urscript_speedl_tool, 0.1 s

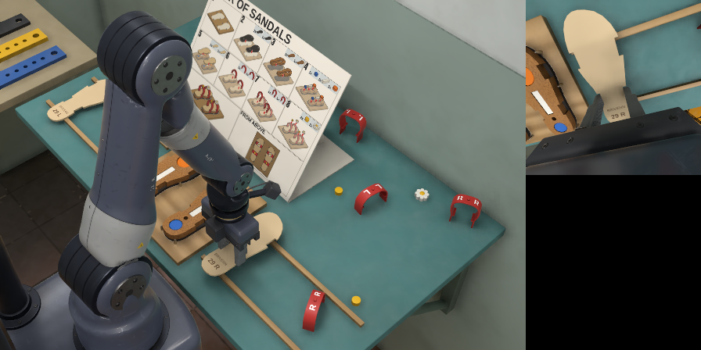R -58 1134 821, 0 100 0, 66 0 -75, 39. Base. Camera 1176, 0 75 67, 100 0 0

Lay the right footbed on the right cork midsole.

speedl(in_tool([0.000, -0.194, -0.089, 0.00, 0.00, 0.00]), a=5)
rq_move(185)
set_base([0.000, 0.000, 0.00])
